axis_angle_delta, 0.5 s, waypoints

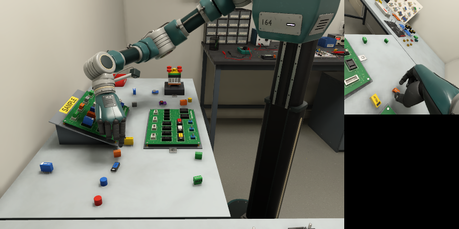R 567 -174 57, 0 1 -100, 29 96 1, 12, tips 15 27 125, 16 65 126, 7 44 74, -10 40 66, -22 39 59. Base. Camera 876 420 456, -59 -68 -44, -76 65 1

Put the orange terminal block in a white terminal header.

position: 1.0 -0.1 -1.4; rotation: -0.13 -0.06 -0.99 3.0; gripper: 1.2; thumb: 0.0 0.0 0.0; index: 0.0 0.0 0.0; middle: 0.0 0.0 0.0; ring: 0.0 0.0 0.0; little: 0.0 0.0 0.0
base: 0.0 0.0 0.0
